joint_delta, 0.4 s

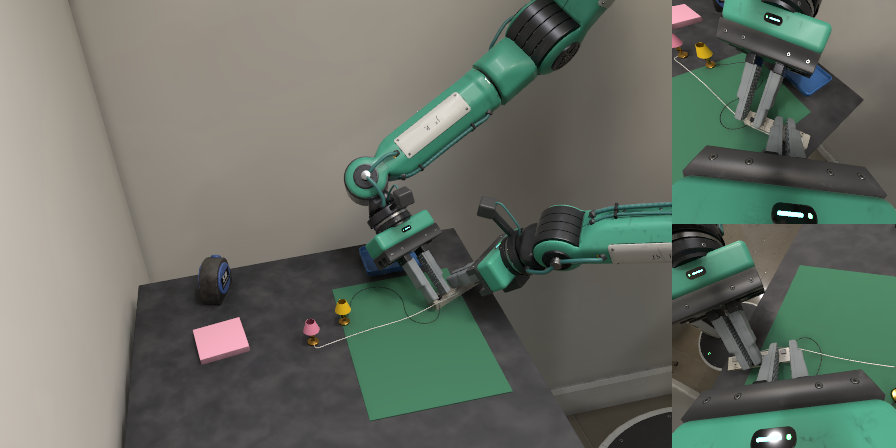R joints 33 15 -39 42 -100 83 -118, 545 -139 829, -35 65 -67, 88 47 0, 16. L joints 3 -10 -35 67 12 -25 157, 502 -162 829, 54 -57 -62, -73 -68 -1, 5. Torso joints 902. Camera 791 761 1551, -9 -84 -53, -98 17 -10

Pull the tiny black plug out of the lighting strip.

R500500500501501501501484 L503498501490499501499502
